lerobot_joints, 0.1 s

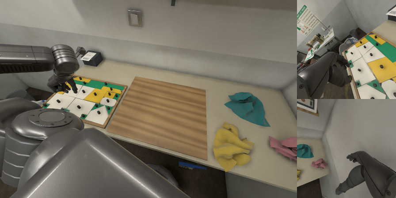R joints 159 58 -103 75 -95 115 -145, 347 -464 623, 0 0 -100, 87 -50 0, 96, tips 15 -12 123, 21 106 124, 4 106 125, -13 107 122, -28 104 102. L joints 47 118 -65 132 66 -91 132, 164 564 185, -1 1 -100, 34 -94 -1, 27, tips 15 -26 125, 23 -67 125, 6 -67 126, -10 -40 66, -22 -40 59. Torso joints 366. Base. Head 33 52. Camera 53 41 601, 51 34 -79, 55 -84 0
{"right_j1.pos": 159.0, "right_j2.pos": 58.0, "right_j3.pos": -103.2, "right_j4.pos": 75.2, "right_j5.pos": -94.8, "right_j6.pos": 115.4, "right_j7.pos": -145.1, "right_grip.pos": 100, "right_thumb_x.pos": 14.9, "right_thumb_y.pos": -12.0, "right_thumb_z.pos": 123.1, "right_index_x.pos": 21.1, "right_index_y.pos": 105.6, "right_index_z.pos": 124.2, "right_middle_x.pos": 3.9, "right_middle_y.pos": 106.3, "right_middle_z.pos": 125.3, "right_ring_x.pos": -12.5, "right_ring_y.pos": 106.7, "right_ring_z.pos": 121.6, "right_little_x.pos": -28.1, "right_little_y.pos": 104.4, "right_little_z.pos": 102.2, "left_j1.pos": 46.9, "left_j2.pos": 118.2, "left_j3.pos": -65.3, "left_j4.pos": 131.7, "left_j5.pos": 65.8, "left_j6.pos": -91.2, "left_j7.pos": 132.5, "left_grip.pos": 28, "left_thumb_x.pos": 14.6, "left_thumb_y.pos": -25.7, "left_thumb_z.pos": 124.6, "left_index_x.pos": 23.5, "left_index_y.pos": -67.1, "left_index_z.pos": 125.1, "left_middle_x.pos": 6.4, "left_middle_y.pos": -67.4, "left_middle_z.pos": 125.9, "left_ring_x.pos": -9.8, "left_ring_y.pos": -40.0, "left_ring_z.pos": 66.0, "left_little_x.pos": -21.8, "left_little_y.pos": -39.7, "left_little_z.pos": 58.9, "t1.pos": 365.9, "forward.pos": 0.0, "left.pos": 0.0, "turn_left.pos": 0.0, "pan.pos": 33.0, "tilt.pos": 52.0}

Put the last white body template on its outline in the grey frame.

{"right_j1.pos": 159.0, "right_j2.pos": 58.0, "right_j3.pos": -103.2, "right_j4.pos": 75.1, "right_j5.pos": -94.7, "right_j6.pos": 115.3, "right_j7.pos": -145.1, "right_grip.pos": 100, "right_thumb_x.pos": 14.9, "right_thumb_y.pos": -12.0, "right_thumb_z.pos": 123.1, "right_index_x.pos": 21.1, "right_index_y.pos": 105.6, "right_index_z.pos": 124.2, "right_middle_x.pos": 3.9, "right_middle_y.pos": 106.3, "right_middle_z.pos": 125.3, "right_ring_x.pos": -12.6, "right_ring_y.pos": 106.7, "right_ring_z.pos": 121.6, "right_little_x.pos": -28.2, "right_little_y.pos": 104.3, "right_little_z.pos": 102.2, "left_j1.pos": 48.4, "left_j2.pos": 121.2, "left_j3.pos": -62.4, "left_j4.pos": 134.8, "left_j5.pos": 67.0, "left_j6.pos": -90.1, "left_j7.pos": 126.4, "left_grip.pos": 28, "left_thumb_x.pos": 14.9, "left_thumb_y.pos": -25.6, "left_thumb_z.pos": 123.7, "left_index_x.pos": 23.5, "left_index_y.pos": -67.2, "left_index_z.pos": 125.0, "left_middle_x.pos": 6.5, "left_middle_y.pos": -67.5, "left_middle_z.pos": 125.8, "left_ring_x.pos": -9.9, "left_ring_y.pos": -40.1, "left_ring_z.pos": 65.3, "left_little_x.pos": -20.7, "left_little_y.pos": -38.7, "left_little_z.pos": 59.7, "t1.pos": 365.9, "forward.pos": -0.1, "left.pos": -0.2, "turn_left.pos": 0.0, "pan.pos": 33.0, "tilt.pos": 52.0}
